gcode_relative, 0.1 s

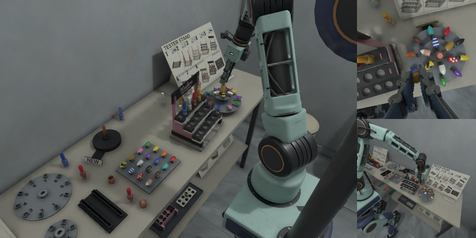R 405 -366 202, 23 1 -97, 3 -100 0, 13. Base. Camera -22 522 796, 46 -60 -65, -79 -61 0

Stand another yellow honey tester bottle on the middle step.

G91 G1 X0.0 Y0.0 Z0.0 A0.0 B0.0 C0.0 S8.1
M100 (base) -0.1 12.0 0.0
